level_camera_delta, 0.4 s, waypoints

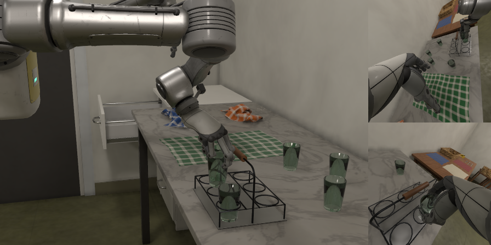R 90 381 1023, 21 97 15, 61 -1 -79, 48, tips 13 17 134, 25 81 135, 6 82 135, -11 47 60. L 3 156 1492, 0 100 0, -82 0 58, 104, tips 9 10 133, 25 -112 135, 6 -113 135, -11 -113 131. Base. Camera 1319, 0 26 96, 100 0 0

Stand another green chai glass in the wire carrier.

R500506500500499500486t499518497i499492499m500490498r500499500 L500500501500500499500m500500500 B500499500
